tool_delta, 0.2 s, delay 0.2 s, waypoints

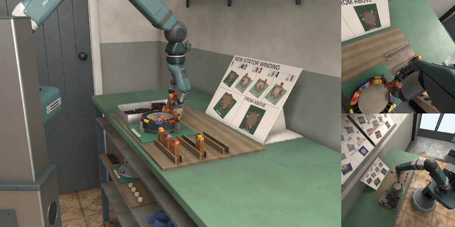R 8 301 1171, -38 80 46, 52 60 -61, 7, tips 15 34 123, 23 57 124, 6 57 125. Base. Camera 462, 0 29 96, 100 1 0

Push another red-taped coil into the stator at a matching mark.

R500504511501503504493t501506499i500497499m500497499 B500500500
